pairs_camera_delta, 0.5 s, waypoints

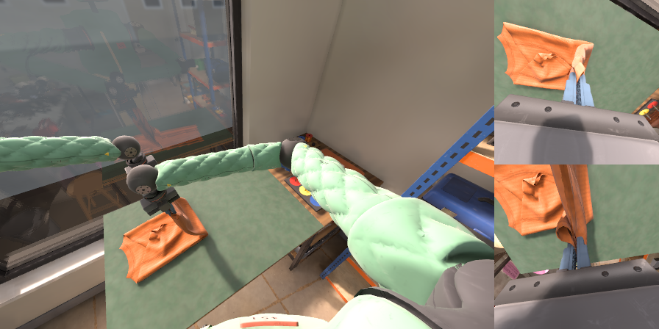R -294 185 674, 8 67 74, 77 -51 38, 4. L -421 78 785, 9 67 74, 77 -52 37, 4. Base. Head -12 43. Camera 879, 1 -72 -69

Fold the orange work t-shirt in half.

R: position x=-54 y=+61 z=-3 rotation rx=+1.5 ry=+1.2 rz=-1.4 grip=-3 | L: position x=-54 y=+61 z=-3 rotation rx=+1.3 ry=+1.0 rz=-1.0 grip=-3 | base forward=+0 left=+0 turn_left=+0.0 | head pan=-0.1 tilt=+0.0
